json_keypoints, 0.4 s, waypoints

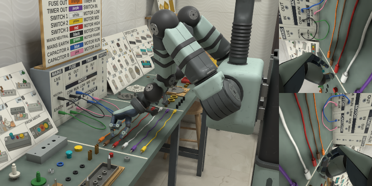R 418 -169 40, 1 -59 -80, 100 1 1, 10, tips 12 23 105, 13 56 105, 5 36 62, -8 33 55. L 420 211 40, 1 59 -81, -100 0 -1, 11, tips 13 -23 104, 13 -56 105, 5 -37 62, -8 -34 56. Base. Camera -43 1190 566, 34 -88 -32, -93 -37 3
{"right": {"points": [416.2, -97.8, 137.1, 402.4, -169.2, 40.4, 432.8, -168.9, 40.6], "thumb": [12.3, 23.0, 104.6], "index": [12.8, 55.6, 104.9], "middle": [5.1, 36.4, 62.4], "ring": [-8.3, 33.4, 55.2]}, "left": {"points": [418.5, 140.5, 136.8, 404.1, 211.0, 39.5, 434.9, 211.0, 39.8], "thumb": [12.8, -22.9, 104.0], "index": [12.8, -55.5, 105.2], "middle": [5.4, -37.0, 61.7], "ring": [-8.2, -33.7, 55.5]}, "base": [0.0, 0.0, 0.000]}

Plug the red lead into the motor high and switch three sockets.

{"right": {"points": [415.6, -100.5, 106.2, 402.1, -171.9, 9.5, 432.2, -171.6, 9.8], "thumb": [11.7, 23.0, 104.6], "index": [12.7, 55.5, 104.9], "middle": [5.2, 36.5, 62.8], "ring": [-8.3, 33.4, 55.3]}, "left": {"points": [420.1, 141.0, 106.6, 406.2, 211.6, 9.4, 437.2, 211.3, 9.6], "thumb": [12.9, -22.6, 104.1], "index": [12.5, -55.3, 105.2], "middle": [5.3, -37.4, 61.0], "ring": [-8.2, -34.2, 55.8]}, "base": [0.0, -0.1, 0.000]}
